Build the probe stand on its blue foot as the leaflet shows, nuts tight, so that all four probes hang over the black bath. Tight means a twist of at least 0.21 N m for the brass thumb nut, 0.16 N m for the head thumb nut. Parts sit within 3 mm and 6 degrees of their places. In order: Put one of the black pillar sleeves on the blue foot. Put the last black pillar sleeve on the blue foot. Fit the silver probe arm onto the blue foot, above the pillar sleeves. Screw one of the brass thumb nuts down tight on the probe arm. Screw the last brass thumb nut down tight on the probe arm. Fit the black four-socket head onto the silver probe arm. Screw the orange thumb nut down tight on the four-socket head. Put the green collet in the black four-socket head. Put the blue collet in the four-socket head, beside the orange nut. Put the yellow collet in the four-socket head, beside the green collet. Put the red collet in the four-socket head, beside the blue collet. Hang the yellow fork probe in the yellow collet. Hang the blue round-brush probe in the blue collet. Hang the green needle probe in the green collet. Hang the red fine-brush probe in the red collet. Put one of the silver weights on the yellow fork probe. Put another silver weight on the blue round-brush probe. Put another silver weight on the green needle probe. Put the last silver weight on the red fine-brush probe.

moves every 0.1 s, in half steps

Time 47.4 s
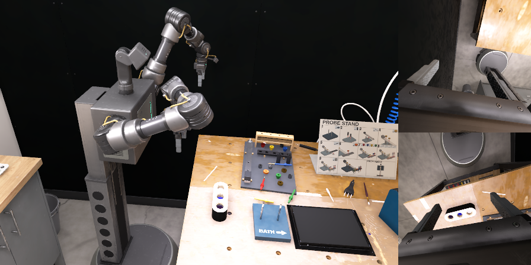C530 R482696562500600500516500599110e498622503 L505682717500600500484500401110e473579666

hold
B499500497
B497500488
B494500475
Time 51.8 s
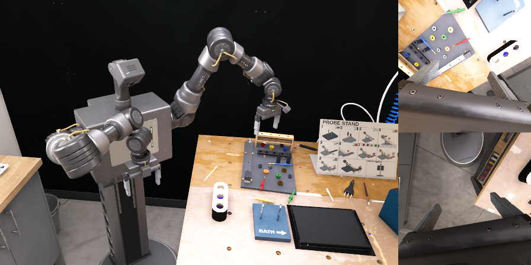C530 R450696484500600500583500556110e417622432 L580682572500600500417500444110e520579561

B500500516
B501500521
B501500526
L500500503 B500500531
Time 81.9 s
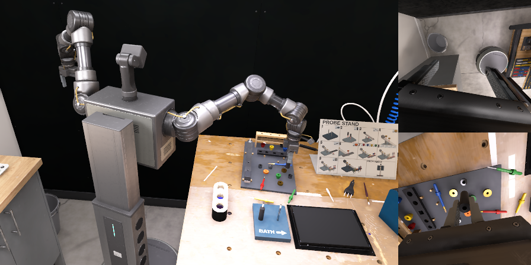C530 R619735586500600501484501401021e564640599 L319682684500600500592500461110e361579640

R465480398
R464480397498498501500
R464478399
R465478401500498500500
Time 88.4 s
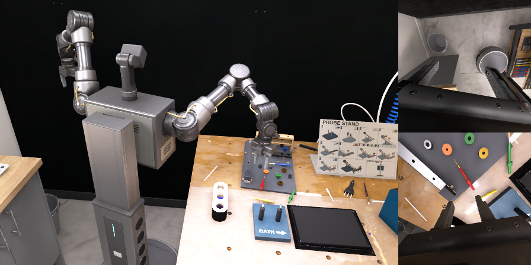C530 R578729571500600500578500438048e548632614 L319682684500600500592500461110e361579640

R476534605501454502500
R478548600501456502500
R480558599500456500500
R482560592502460499500
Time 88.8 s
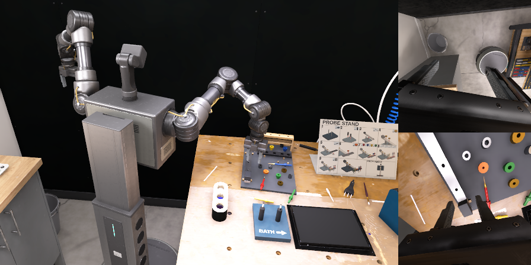C530 R574740592500600500594500466048e534641627 L319682684500600500592500461110e361579640

R482556584502464499500
R487550561502472499500e467534523
R492544533500484500500
R499530511
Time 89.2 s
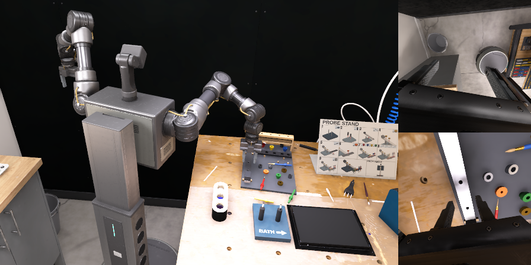C530 R571749603500600500598500482048e527649632 L319682684500600500592500461110e361579640

R501516502
hold
hold
hold
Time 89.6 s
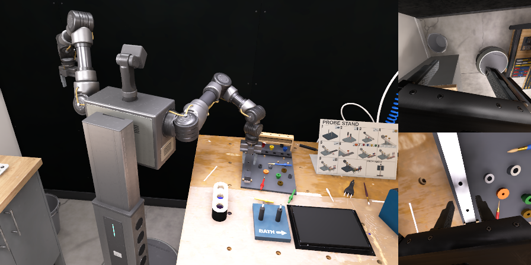C530 R571751603500600500598500482048e527651632 L319682684500600500592500461110e361579640

hold
R502512499
R502524499
R499532498
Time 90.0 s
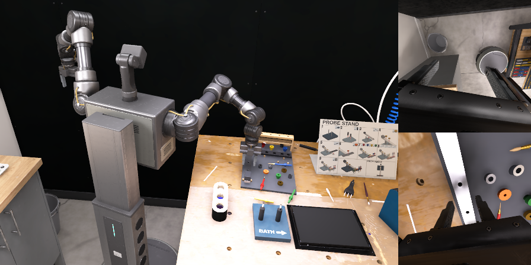C530 R571753603500600500598500482048e528653632 L319682684500600500592500461110e361579640

R500534500
R500530500
R500524500
R500514500
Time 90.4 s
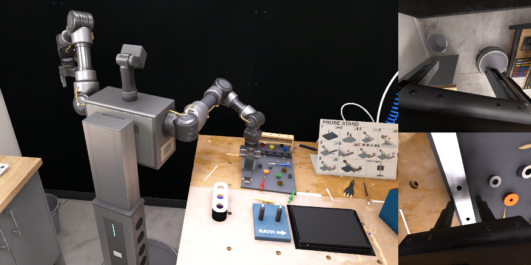C530 R571760603500600500598500482048e529658632 L319682684500600500592500461110e361579640

hold
hold
R498498501501500502476
hold
R500500500500500500500
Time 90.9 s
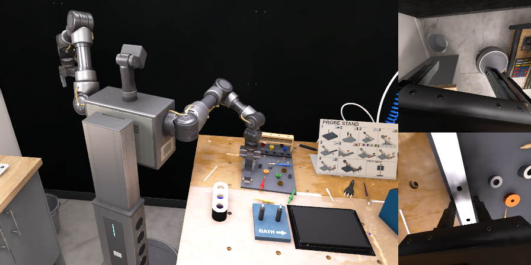C530 R571760603500600500598500482040e529659632 L319682684500600500592500461110e361579640

hold
R502498499
R502490499
R502478499500500500490
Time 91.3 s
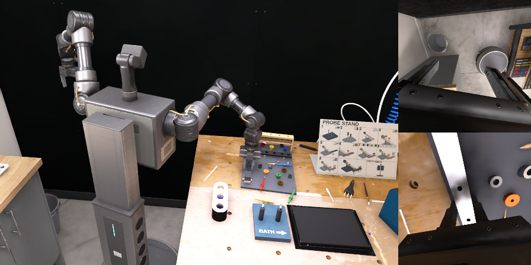C530 R571760603500600500598500482032e529658632 L319682684500600500592500461110e361579640

R500460500
R497450500
R497448500
R497462500
